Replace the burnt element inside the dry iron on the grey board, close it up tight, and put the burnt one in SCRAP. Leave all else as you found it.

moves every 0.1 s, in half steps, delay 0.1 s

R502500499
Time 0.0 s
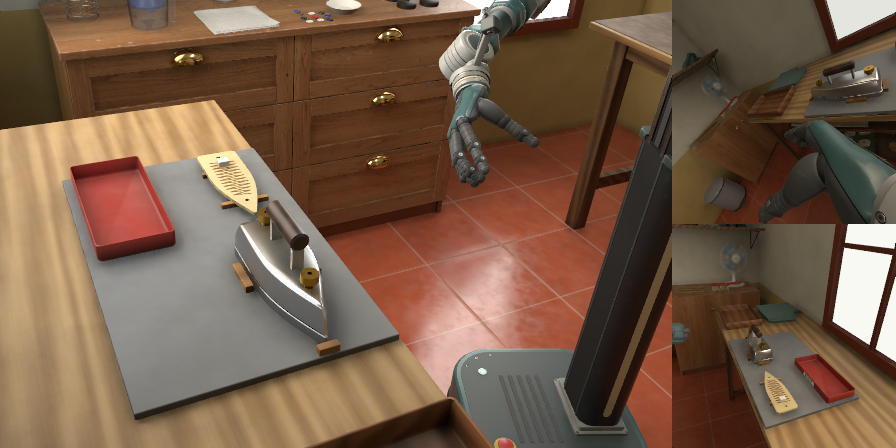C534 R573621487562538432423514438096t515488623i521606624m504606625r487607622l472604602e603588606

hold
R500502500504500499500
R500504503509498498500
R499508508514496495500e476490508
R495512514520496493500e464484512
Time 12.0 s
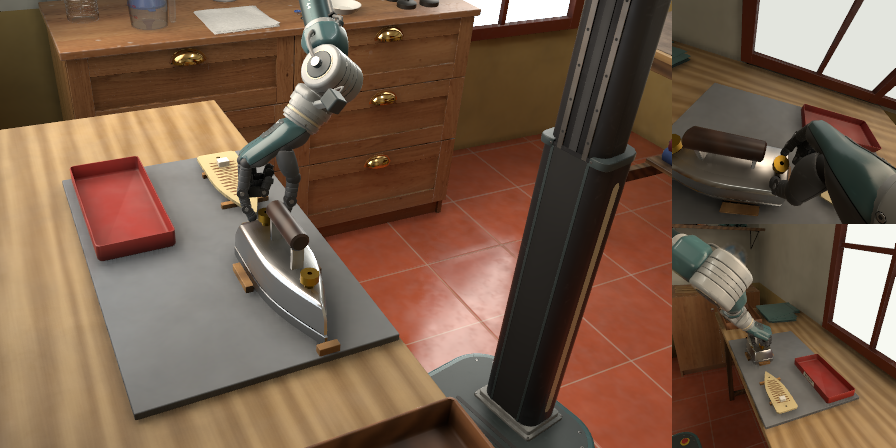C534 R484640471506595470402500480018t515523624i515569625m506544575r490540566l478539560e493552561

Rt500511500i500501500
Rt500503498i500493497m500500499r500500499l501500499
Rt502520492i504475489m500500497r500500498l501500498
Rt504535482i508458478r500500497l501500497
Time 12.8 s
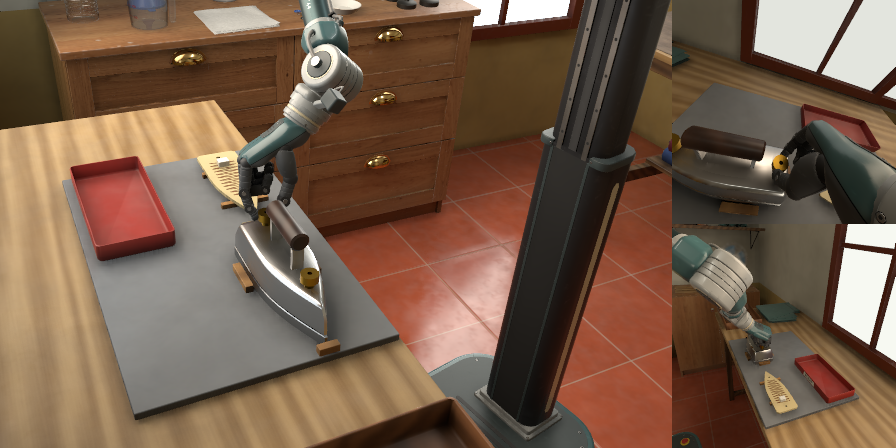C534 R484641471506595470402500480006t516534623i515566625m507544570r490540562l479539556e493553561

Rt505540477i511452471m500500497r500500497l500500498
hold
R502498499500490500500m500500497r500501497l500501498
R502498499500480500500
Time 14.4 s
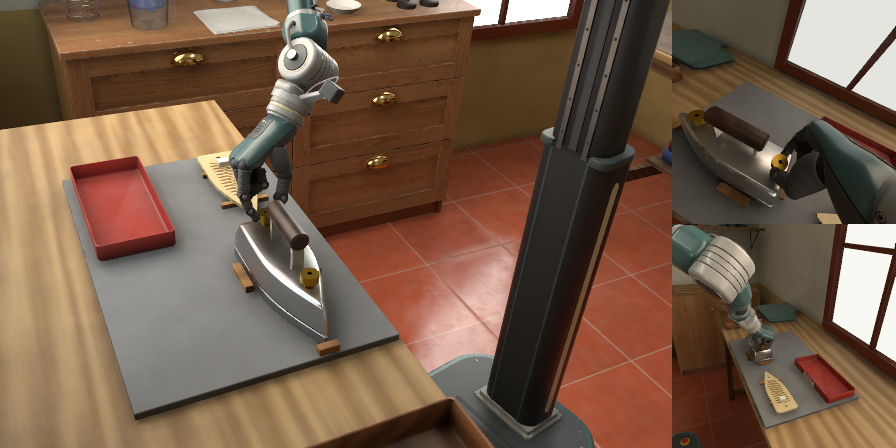C534 R483641472516595474415500448007t520533623i515566625m507545563r490543556l478541551e491546564

hold
R503496498499486498500e493486498
R502496499499476498500
R502498499500480500500
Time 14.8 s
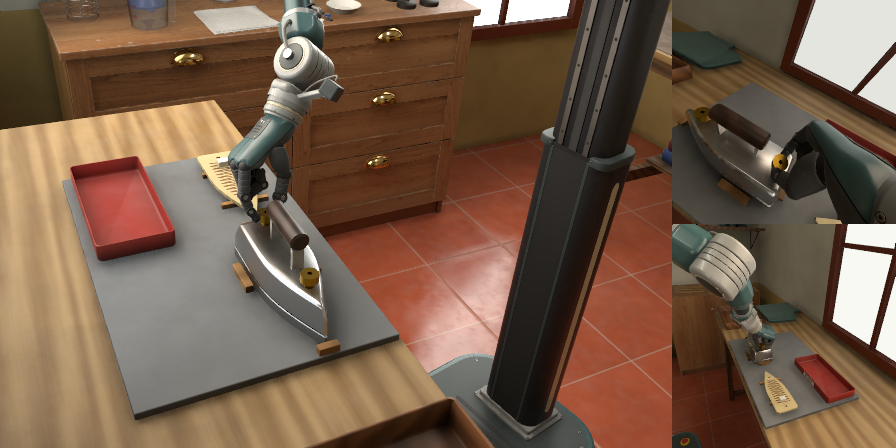C534 R483640472518595475420500440007t517534623i515566625m507545563r490543556l478541551e490544564

R502498499500492500500
hold
hold
R498500501501486502500t512537480i509451470
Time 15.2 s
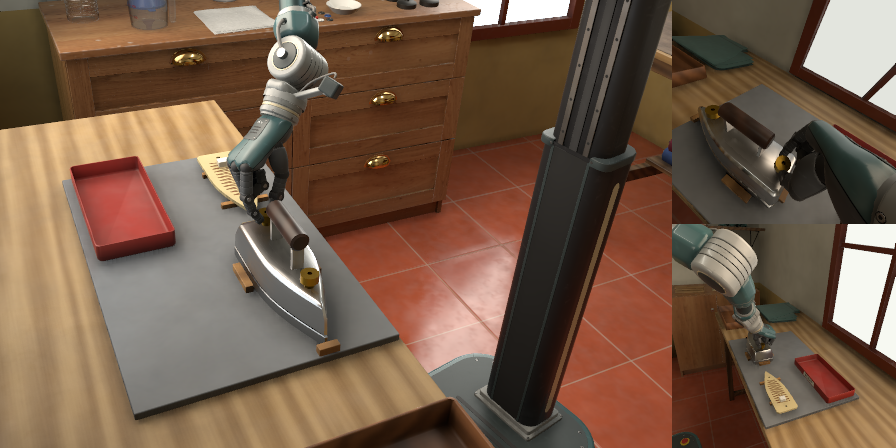C534 R484640471520595476422500437004t505536621i517566625m507545563r490543556l478541551e490544563

R500500497501470502500
R499500496500462500500
R499500496498464501500t512528487i506461480
R500498497498478501500t504510497i501485496
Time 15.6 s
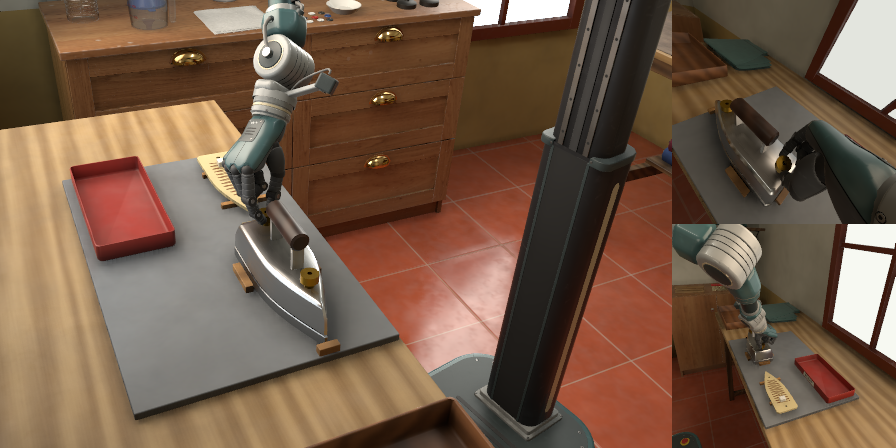C534 R484640471525595480436501423004t504536621i517566625m507545563r490543556l478541551e488540561

R500498497t501500500i500501500
R503498500501508502500t500501500i500503500
R503498500501516502500t501500500i500503500
R503500500500520500500t501500499i501503500
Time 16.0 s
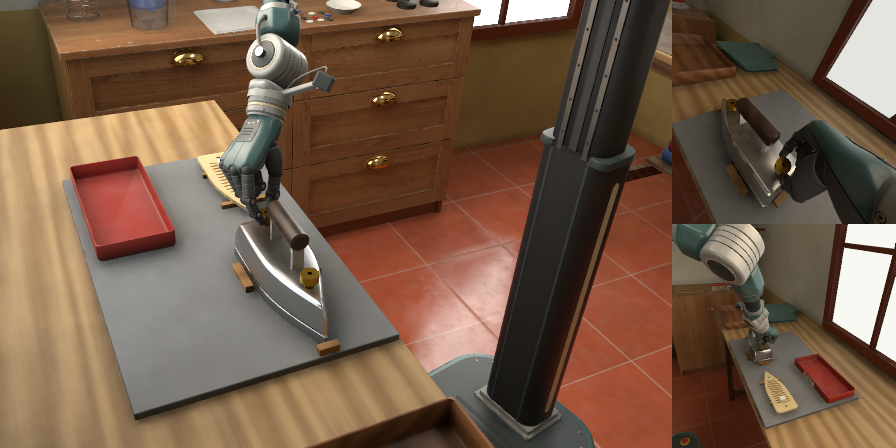C534 R484640471524595481437500422009t503533622i516568625m507545563r490543556l478541551e487539561

R503500500500520500500t502494500i500506500m500500502r500499501l500499501e508514511
R503500500500514500500t507488502i499506500m500499506r500499502l501498503
Rt509489502i498503500m500498507r500498506l501498505
Rt508494502i499500500m500499507r500499504l500500504
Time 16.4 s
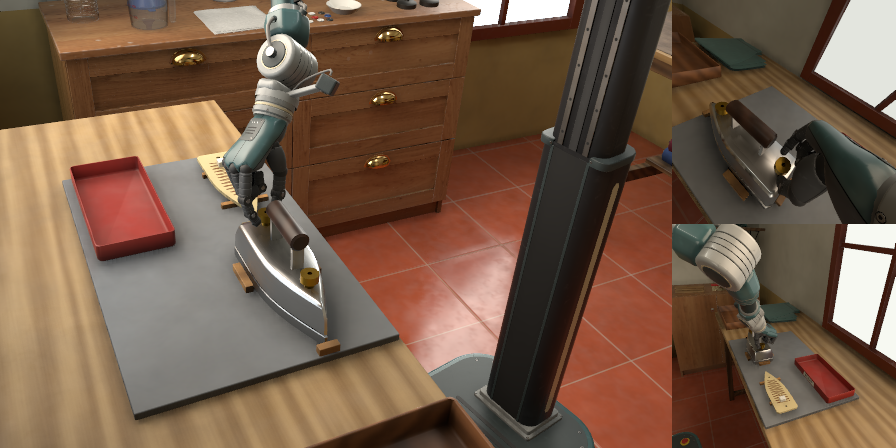C534 R484640470522595479430500428021t510523623i516573625m507544568r490542559l479539554e488541562

Ri499499500m500500505r500497504l500500503
Rt502500501m500500504r500498504
Rl501500502
hold
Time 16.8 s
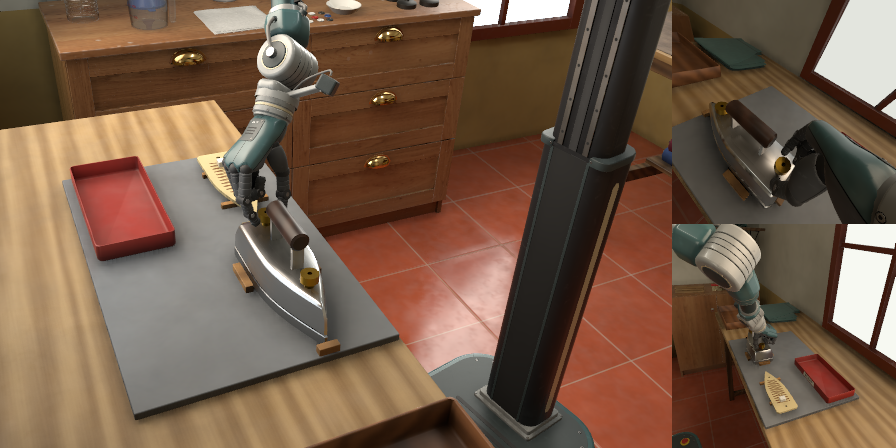C534 R484640471522595479430500428022t514521624i515573625m507543574r490539564l478540558e488541562

Rt501500500r500501501l500500502
R500498500r500501501
R480500497r500501501
R464502494
R460502490
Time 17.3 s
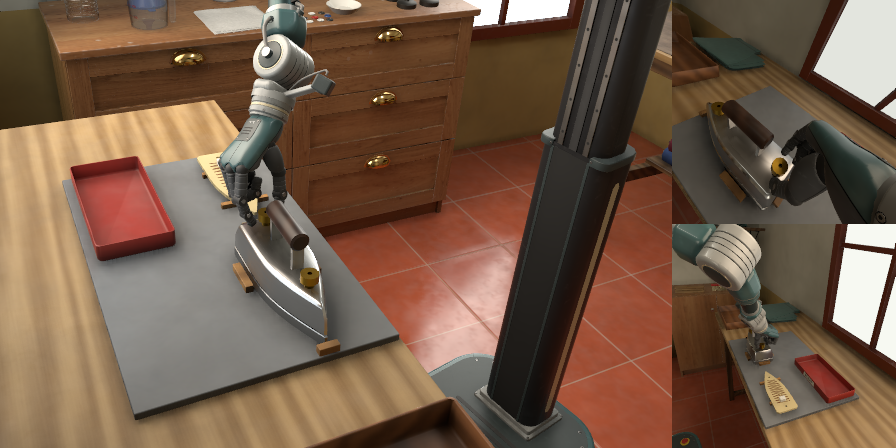C534 R480641470522595479430500428023t515520624i515573625m507543574r490540566l478540559e488541561

R469498485
R482496476t500505500
R494496468t501508499
R508498464t503509499
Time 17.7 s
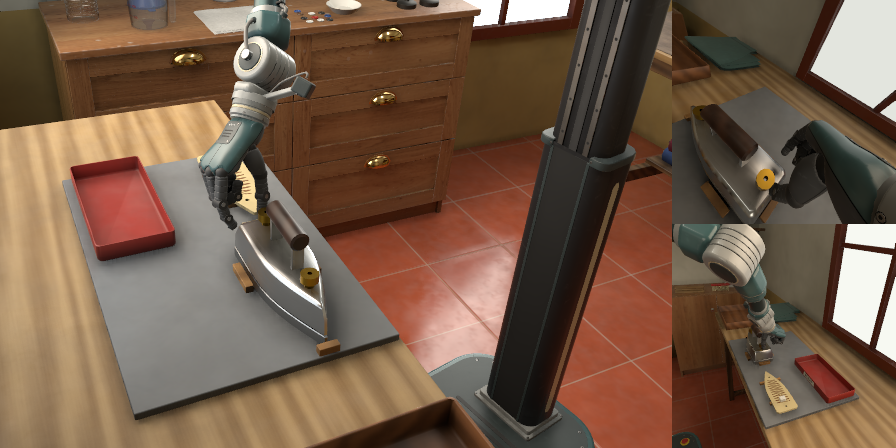C534 R475640467522595479430500429027t509516624i515573625m507543574r490540566l478540559e486540556

R522498466t507510500
R538498477t510507500e501510492
R547498490t512502501e505510506
R543500511t511494502e508510521
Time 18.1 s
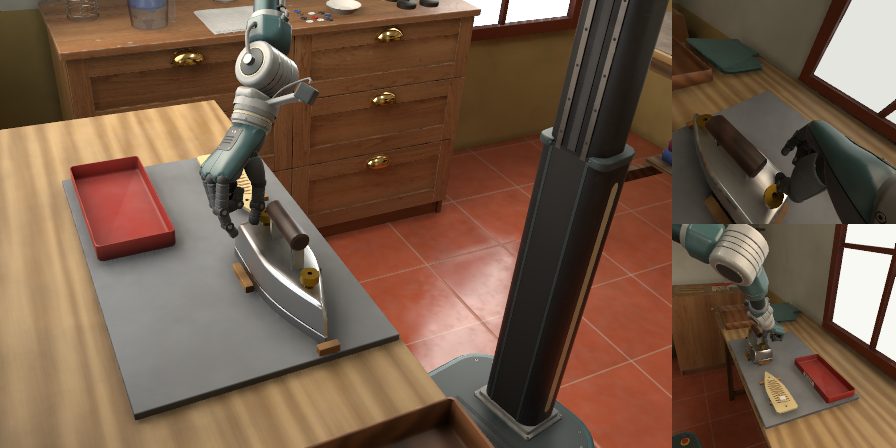C534 R479640462522595479431500428011t515532622i515573625m507543574r490540566l478540559e486541553

R525500531t506491502e509506528
R503500535t499494501e506498528
R493500528t496495500e503496518
R484500519t494496500
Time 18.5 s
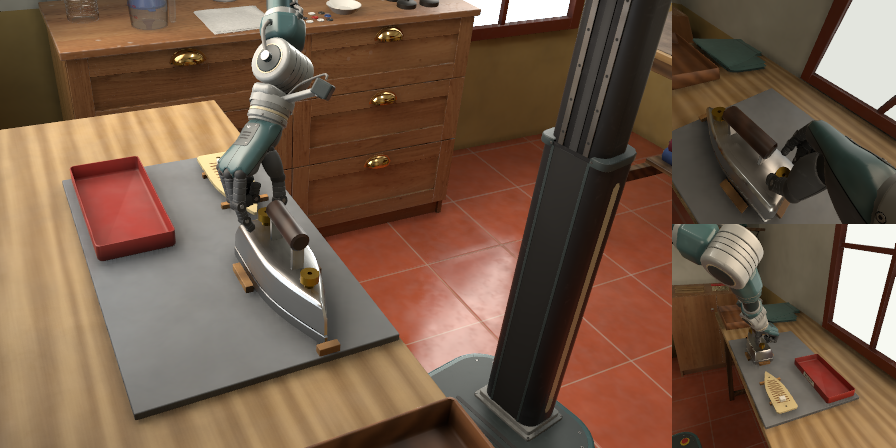C534 R482640468522595478430500428021t521522625i515573625m507543574r490540566l478540559e487541559

R475500513t493498500
R472498503t492501500
R473498490
R482498476t496506499
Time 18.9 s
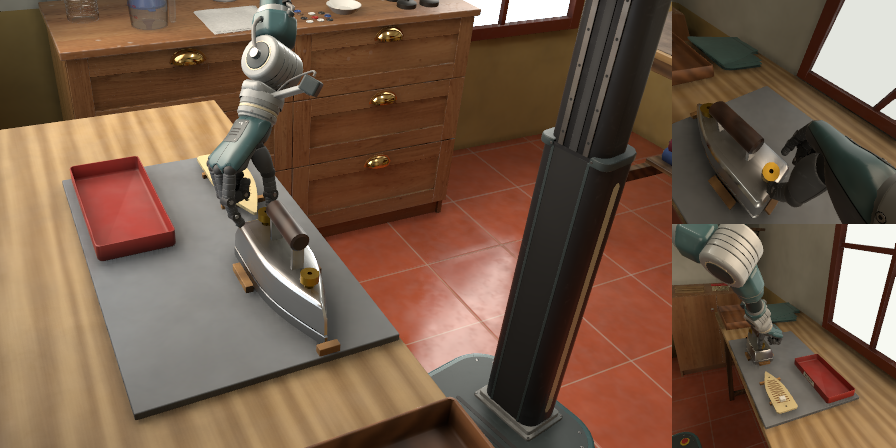C534 R476640469522595479430500429027t513517625i515573625m507543574r490540566l478540559e487540559

R495498466t499506499
R510496466t502507499
R522496469t505507499
R536496478t509505500
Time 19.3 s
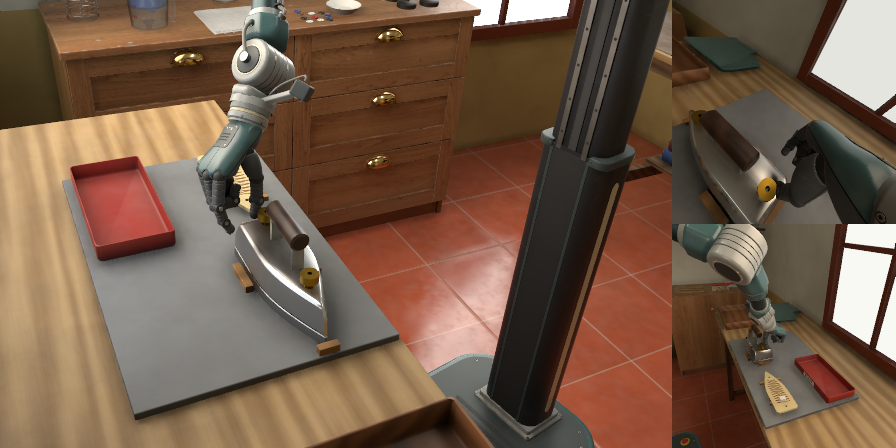C534 R475640464522595479430500429020t505523623i515573625m507543574r490540566l478540559e486540554

R545498490t512502501
R544500510t513495502
R530502527t510489503
R509502536t504488502
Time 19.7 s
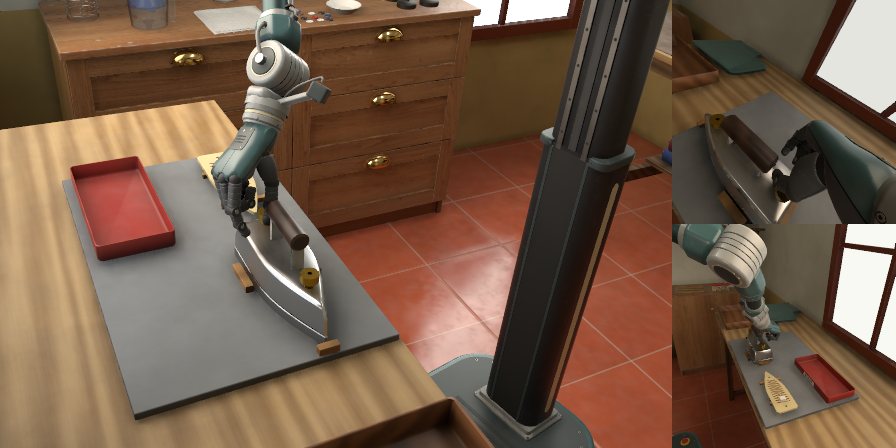C534 R482640464522595479430500428014t520529623i515573625m507543574r490540566l478540559e487541557

R494502532t500489502
R483500520t498493501
R477500512t496496501e496488501
R474498499t495499500e493488490
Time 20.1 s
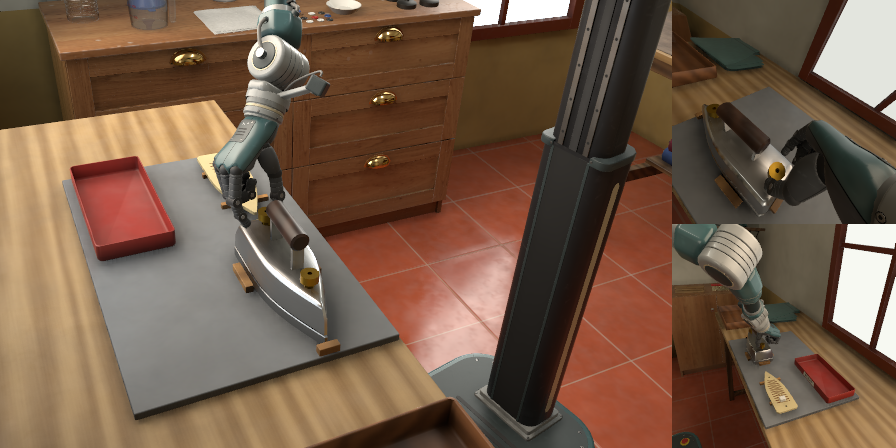C534 R479640470522595478430500428028t521515625i515573625m507543574r490540566l478540559e487540560

R476498488t494503500e493492483
R486498478t496505499e493496478
R496498471t498510499e494500472
R508498464t501512499e495504474
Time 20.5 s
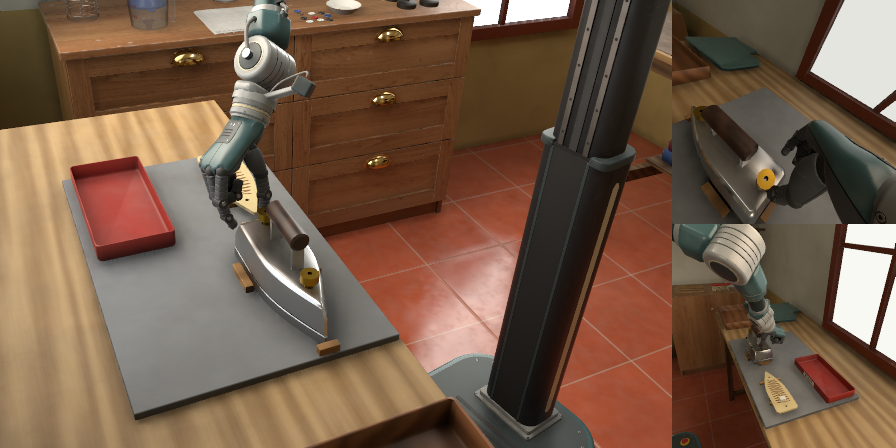C534 R475640467522595479430500428032t510512625i515573625m507543574r490540566l478540559e486539556

R521498465t505514499e498508477
R535498474t509512499
R548496487t514509500
R546498506t515502501
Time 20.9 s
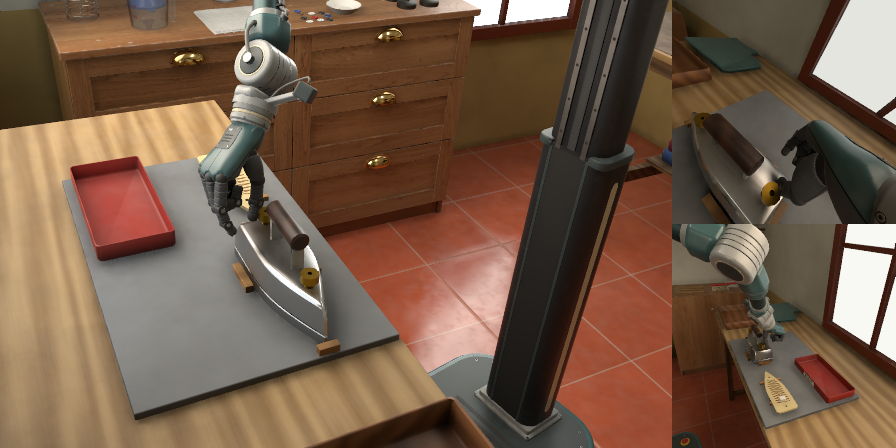C534 R478640463522595479430500428010t510533621i515573625m507543574r490540566l478540559e486540554

R535502527t512493503
R510502535t505490502
R496502532t501489502
R482502523t497491501
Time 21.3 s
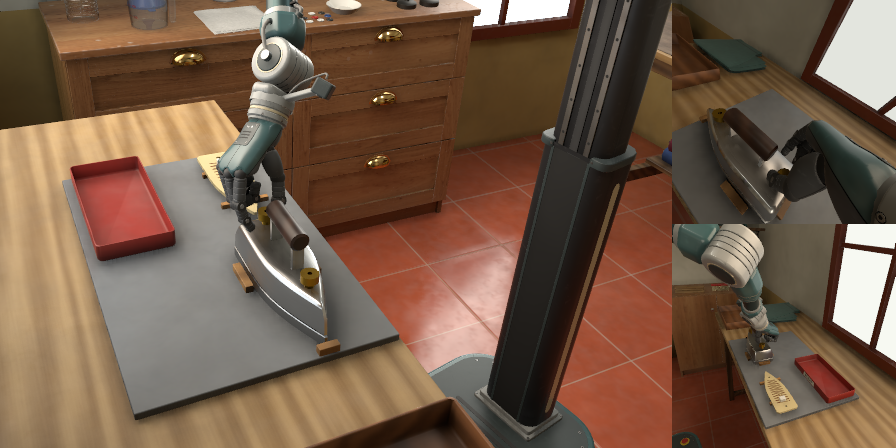C534 R482640468522595478430500428018t525525624i515573625m507543574r490540566l478540559e487541559

R476502515t494493501
R472500503t493497500
R473498490t492502500
R481498477t491506500
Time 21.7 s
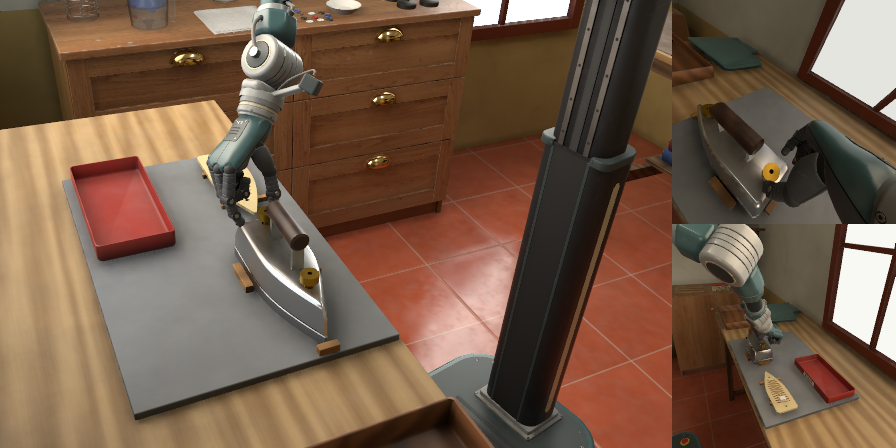C534 R477640469523595479430500428032t519511625i515573625m507543574r490540566l478540559e487539559

R494498468t493510499
R508498464t497513499
R521498465t503514499
R537498476t508512500
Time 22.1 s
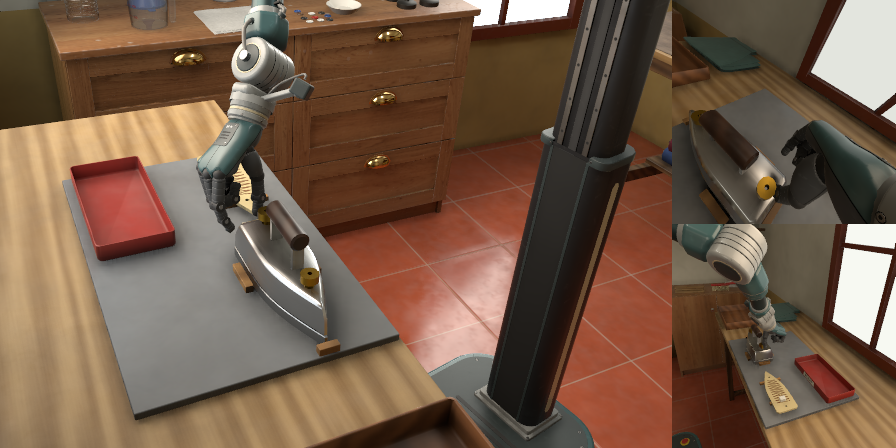C534 R475640464522595479430500429023t504520623i515573625m507543574r490540566l478540559e486540554

R546496488t512508500e504510505
R546498508t514500501e506510515
R535502527t512491503e509506528
R520502545t506487503e510502537
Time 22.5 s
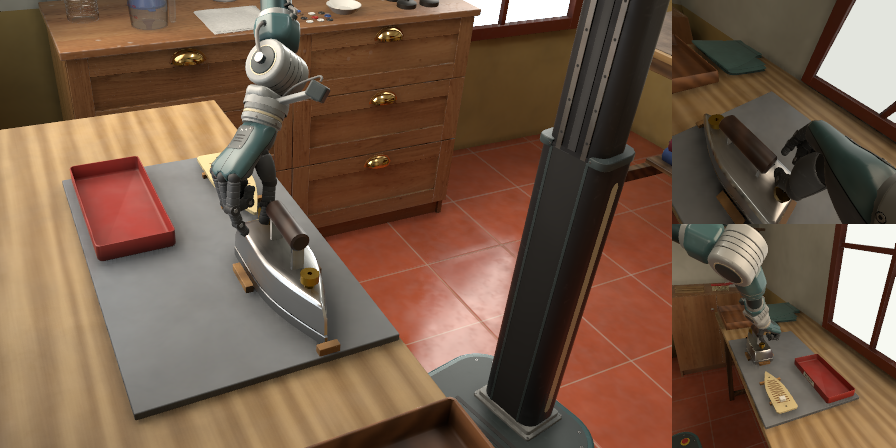C534 R482639464522595479431500428009t520534622i515573625m507543574r490540566l478540559e486541556

R513502548t501486503
R506502532t496487502
R505500511t495495500
Rt495500499
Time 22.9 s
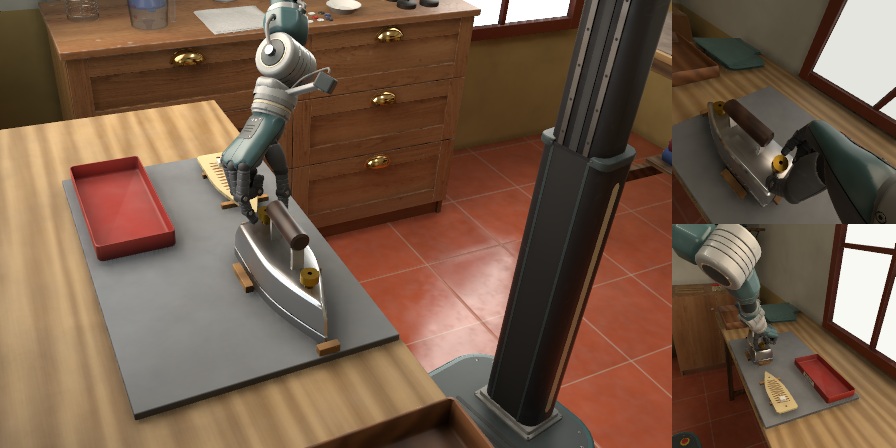C534 R483640472522595478430500429024t519519625i515573625m507543574r490540566l478540559e488540562

hold
hold
Rt499501500
hold
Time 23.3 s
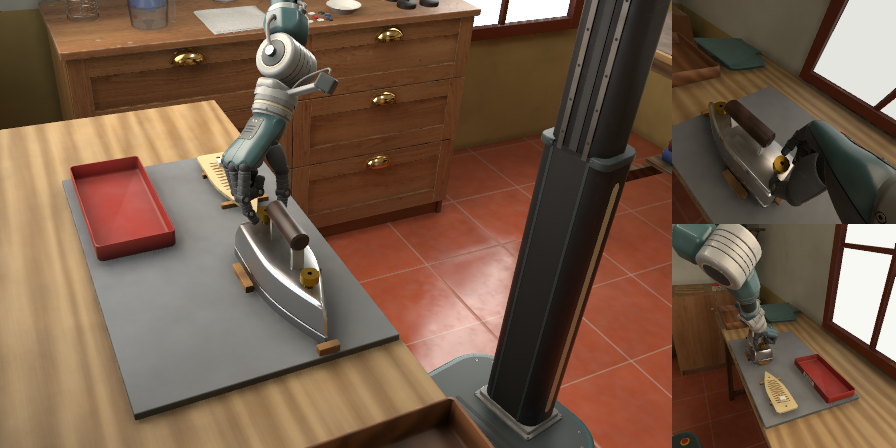C534 R483640471522595479430500428022t516521624i515573625m507543574r490540566l478540559e488540562

hold
R482500496
R463502490
R459502485
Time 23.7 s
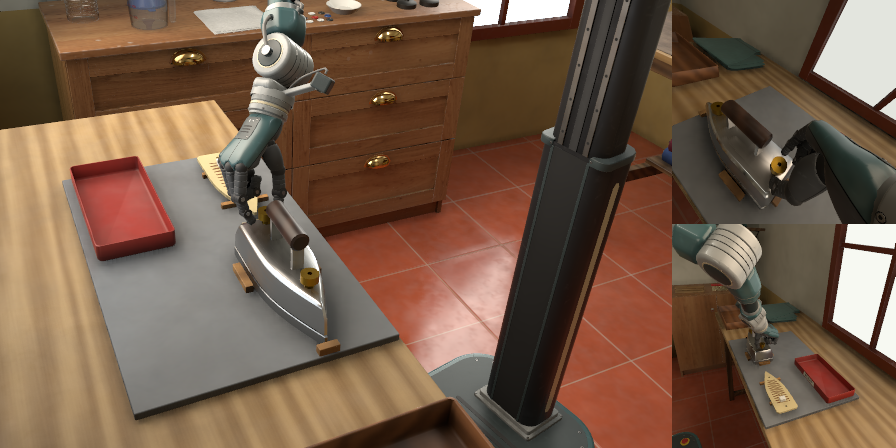C534 R479640471522595479430500428023t515520624i515573625m507543574r490540566l478540559e487540560

R471500484
R483496477
R496496468t502506500
R510496466t503507500
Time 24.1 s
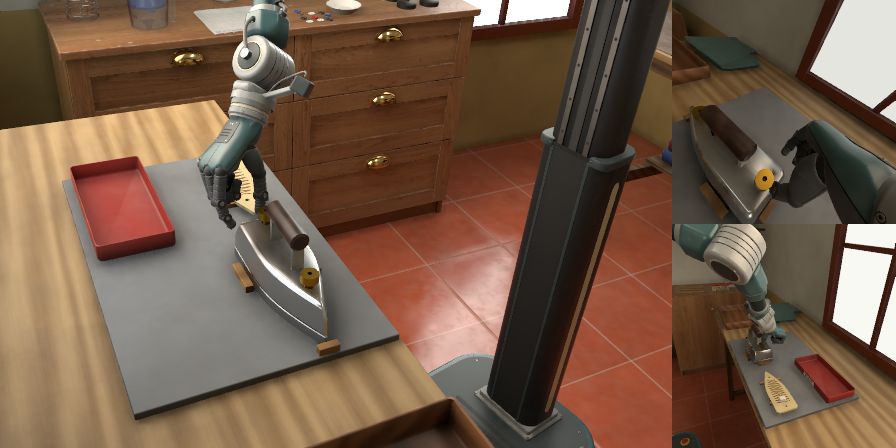C534 R474640467522595479430500428026t511518624i515573625m507543574r490540566l478540559e486539556

R524498468t506507500
R538498477t509505500
R546498491t510500500
R542502514t509494501
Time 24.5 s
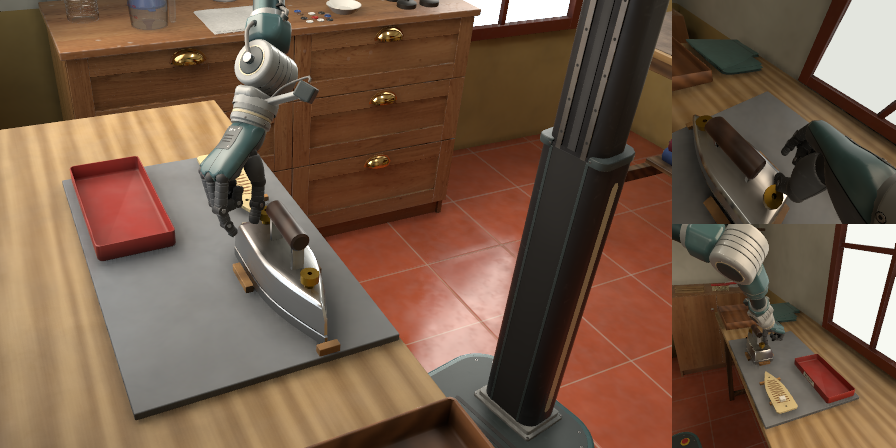C534 R479639462522595479431500428012t515531623i515573625m507543574r490540566l478540559e486540554

R525502531t505490502
R506502535t501491501e505496526
R494500529t498492501e501492519
R482500523t495494501e501492514
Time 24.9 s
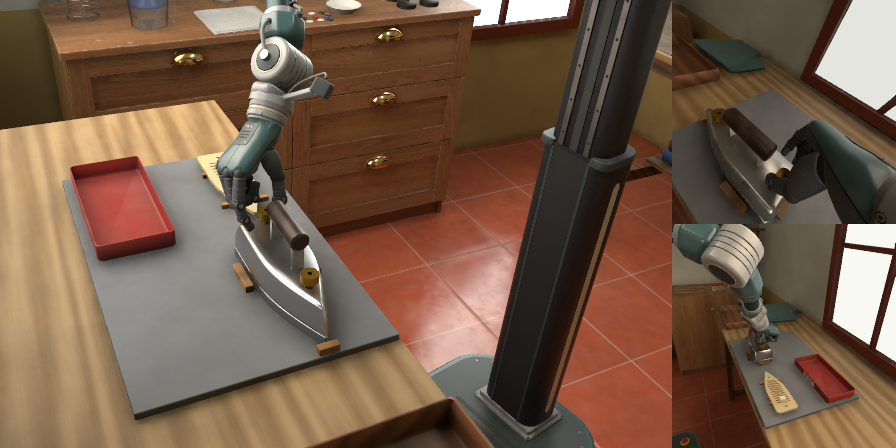C534 R481640468522595479430500428023t522520624i515573625m507543574r490540566l478540559e487540559

R476500515t494498500e499492506
R474498502t493501500e496492495
R475498489t494504499e494492485
R485498476t496505499e491496472
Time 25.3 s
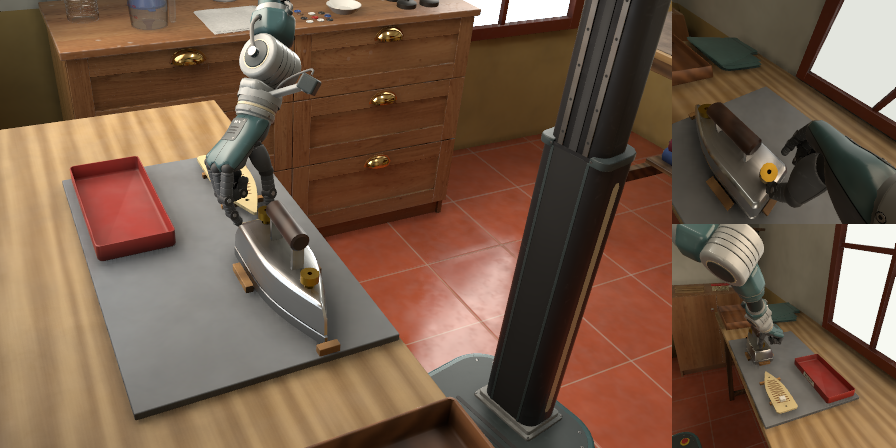C534 R476640469522595479430500428029t514514625i515573625m507543574r490540566l478540559e486539558

R495498469t498508499
R510498466t501507500
R525498469t505507500
R536498478t508505500
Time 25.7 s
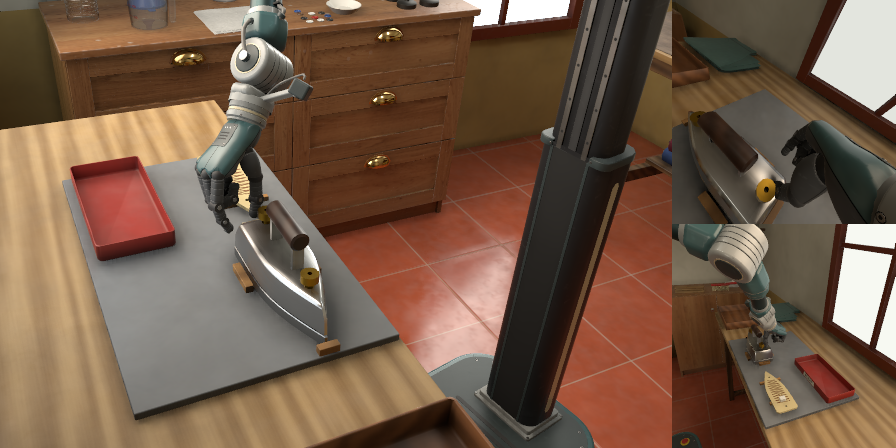C534 R475640464522595479430500429020t506523623i515573625m507543574r490540566l478540559e485539553

R546498491t511502501
R544500510t511495502
R531502529t509489503
R509504536t503487502
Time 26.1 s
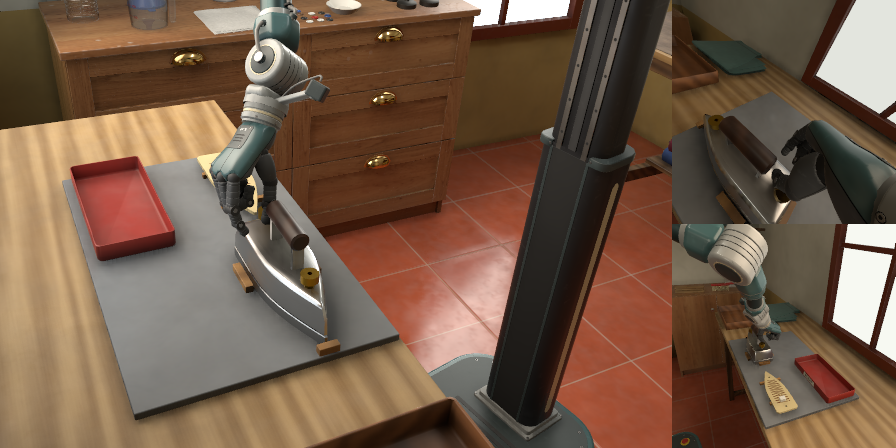C534 R481639463522595479431500428013t519530623i515573625m507543574r490540566l478540559e486540554

R494502532t499491501
R483500520t497495500
R478500511t496498500
R477498499t496501500
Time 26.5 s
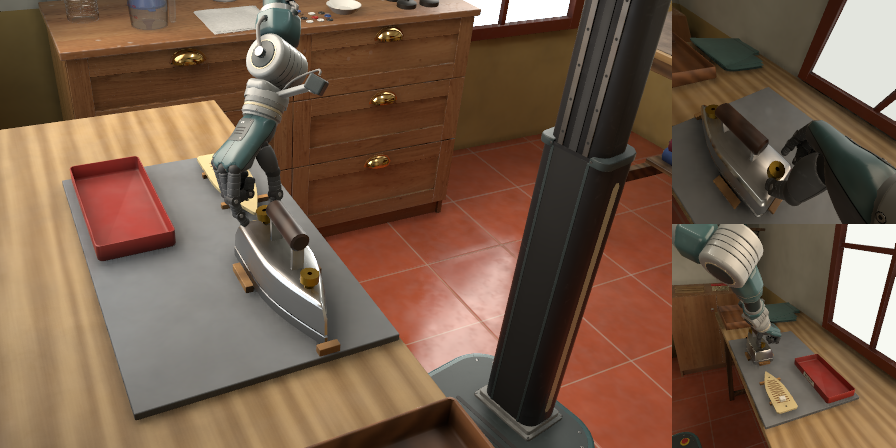C534 R478640470522595479430500429026t518517625i515573625m507543574r490540566l478540559e487540560

R479498488t496503500
R488498477t498504500
R497498470t500505499
R511498467t502505499
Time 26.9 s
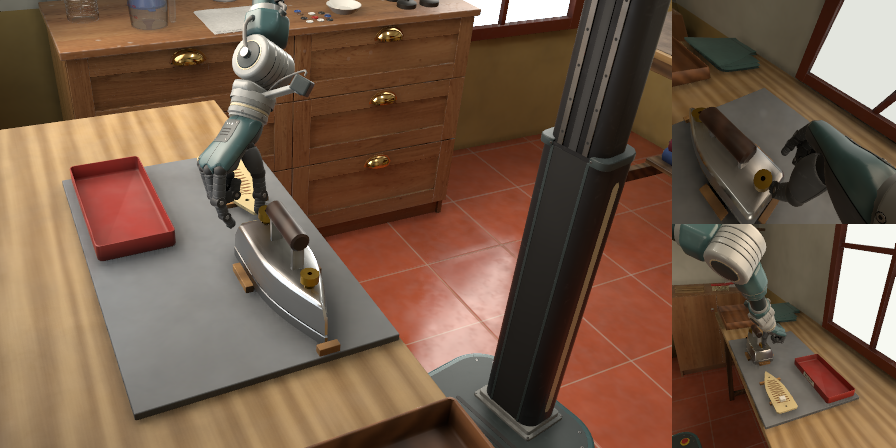C534 R474640467522595479430500428024t511519624i515573625m507543574r490540566l478540559e486539556

R525500469t504504500e497504480
R537500480t506501500e500508490
R542500496t506498501e505510506
R541500515t506494501e508510521
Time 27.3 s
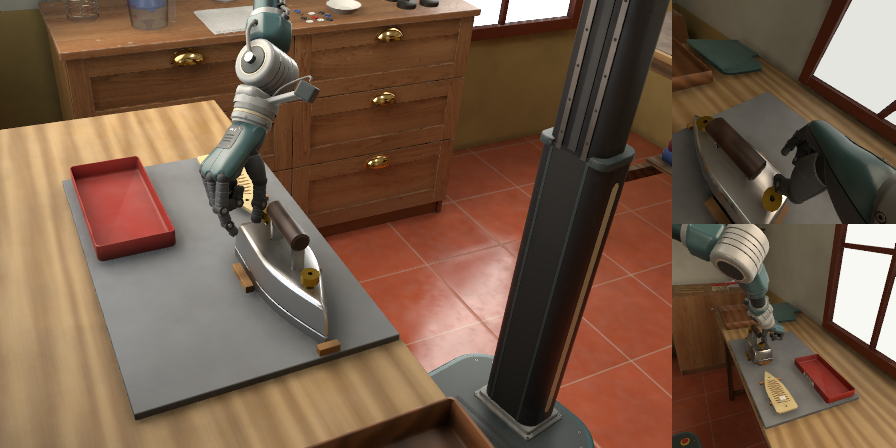C534 R477639462522595479430500428014t512529623i515573625m507543574r490540566l478540559e485539553

R530502530t505490502e509506528
R506502535t501491501
R494502529t499494501
R484500519
